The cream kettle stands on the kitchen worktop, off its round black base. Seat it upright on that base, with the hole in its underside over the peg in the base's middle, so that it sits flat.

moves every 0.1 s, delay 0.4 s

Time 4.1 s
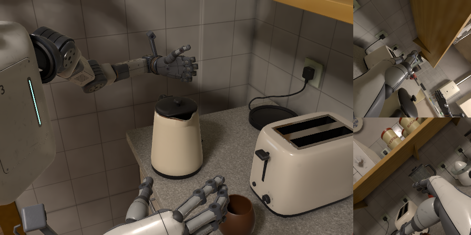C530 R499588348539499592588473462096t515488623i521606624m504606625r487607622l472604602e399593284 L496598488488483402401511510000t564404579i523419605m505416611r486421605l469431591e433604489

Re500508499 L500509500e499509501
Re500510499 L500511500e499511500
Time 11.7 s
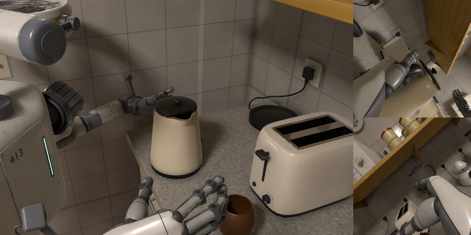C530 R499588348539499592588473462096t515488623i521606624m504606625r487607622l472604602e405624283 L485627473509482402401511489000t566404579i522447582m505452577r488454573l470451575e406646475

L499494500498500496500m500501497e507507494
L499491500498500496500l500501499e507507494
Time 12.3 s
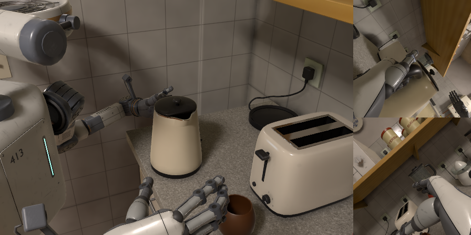C530 R499588348539499592588473462096t515488623i521606624m504606625r487607622l472604602e405624283 L485626473508478403402516488000t565404580i522448582m505453577r488455571l471452574e409649472

L499476499t498500500i500501496r500500497l500501499e508505497
L500480499t498499500i500501497m500500497
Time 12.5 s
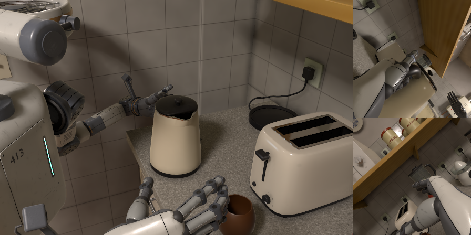C530 R499588348539499592588473462096t515488623i521606624m504606625r487607622l472604602e405624283 L485623473508476403402518487000t565404580i522448582m505453576r488455571l471452573e409650472

L500485499t496498499i500501497r500500497l500501499
L499491500t496498499
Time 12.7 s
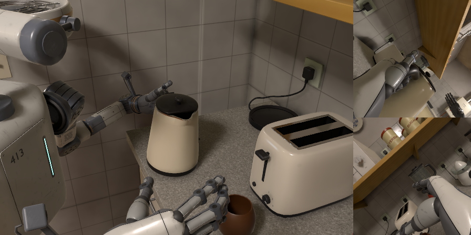C530 R499588348539499592588473462096t515488623i521606624m504606625r487607622l472604602e405624283 L485620474508476403403519487000t565404580i522448582m505454576r488456571l471453573e409649472

L499494500m500500496l501501499
Lt497499499r500500497
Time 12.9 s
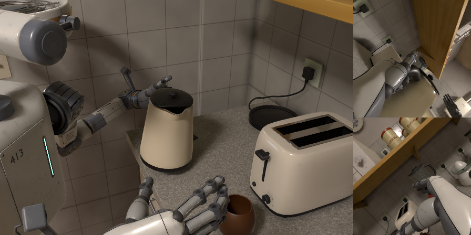C530 R499588348539499592588473462096t515488623i521606624m504606625r487607622l472604602e405624283 L485616474508476403403520488000t564404580i522449581m505454575r488457570l471453572e411650472

Lt496499499i500501497l500500499
Lt496499499m500500496r500500497l500501499
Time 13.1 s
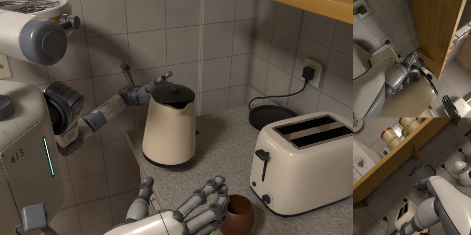C530 R499588348539499592588473462096t515488623i521606624m504606625r487607622l472604602e405624283 L485613474508476403403520487000t562403580i522449581m505454575r488457570l471454572e411650473

Lt497499499i500501497
Ll500500499
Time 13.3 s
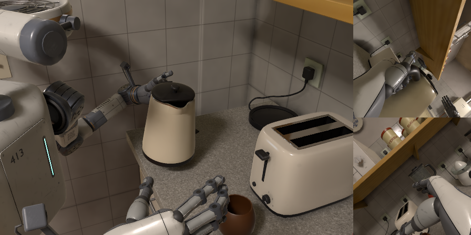C530 R499588348539499592588473462096t515488623i521606624m504606625r487607622l472604602e405624283 L485612474508476403403520487000t559402579i522450581m505455575r488457570l471455571e411649473

L499496498m500500496l500500499
L498496498r500500497
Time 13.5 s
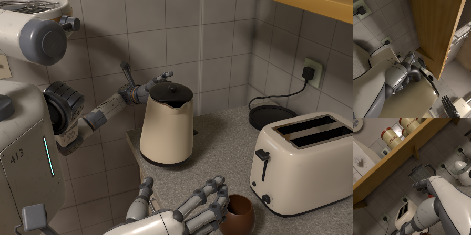C530 R499588348539499592588473462096t515488623i521606624m504606625r487607622l472604602e405624283 L485612474508476403403520487000t557401578i522450581m505455574r488458569l472455571e411649473

L498496499i500501497m500500496l500501499
hold
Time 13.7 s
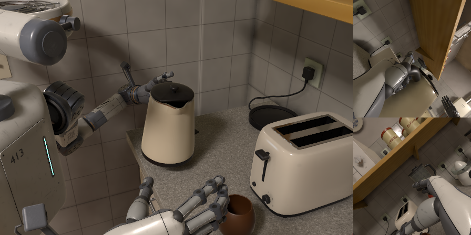C530 R499588348539499592588473462096t515488623i521606624m504606625r487607622l472604602e405624283 L485612474508476403403520487000t555400578i522450581m505455574r488458569l471456570e411649473

Ll500500499
Li500501496m500500496l500500499
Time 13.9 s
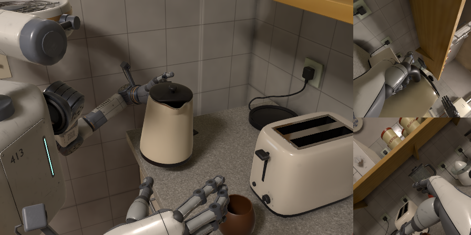C530 R499588348539499592588473462096t515488623i521606624m504606625r487607622l472604602e405624283 L485612473508476403403520487000t554400578i522450581m505456574r488458569l471455570e411650473

L500494500r500500497
L501489501498499498500l500500499
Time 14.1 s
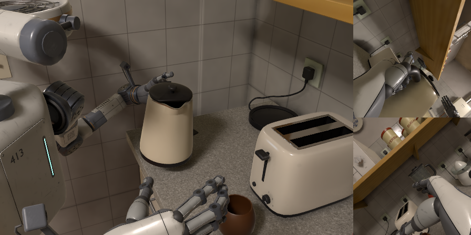C530 R499588348539499592588473462096t515488623i521606624m504606625r487607622l472604602e405624283 L485612474508476403403520487000t554400578i522450581m505456574r488458569l471456569e411650473

L503479503497497498500i500501496
L505469505496496498500m500500496r500500496l500500499
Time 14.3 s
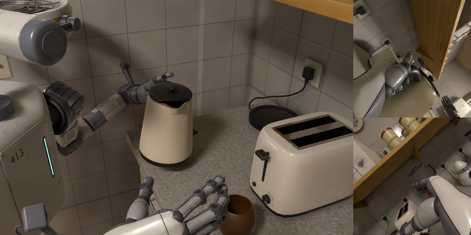C530 R499588348539499592588473462096t515488623i521606624m504606625r487607622l472604602e405624283 L485612474508476403403520487000t554400578i522451581m505456574r488459569l471456568e411650473

L509461508496494497500l500500499
L513458510497493498500
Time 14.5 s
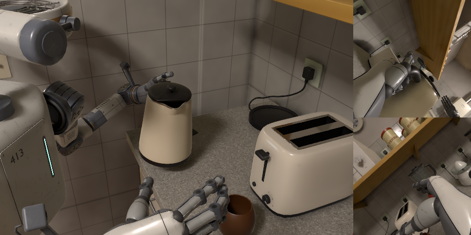C530 R499588348539499592588473462096t515488623i521606624m504606625r487607622l472604602e405624283 L485611474508476403403520487000t554400578i522451580m505456574r488459569l471456568e411649473

L516461512497491498500i500501496m500500496l500500499
L521469514497488498500l500500499
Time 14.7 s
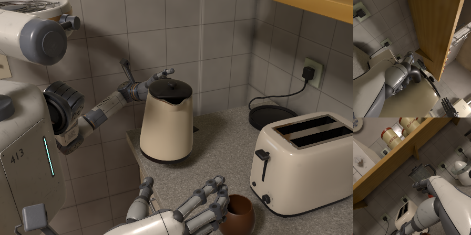C530 R499588348539499592588473462096t515488623i521606624m504606625r487607622l472604602e405624283 L486608474510476403403520485000t554400578i522451580m505456574r488459569l471456567e411649474

L525478516497486498500
L526484516497485498500m500500496l500500499e507494507
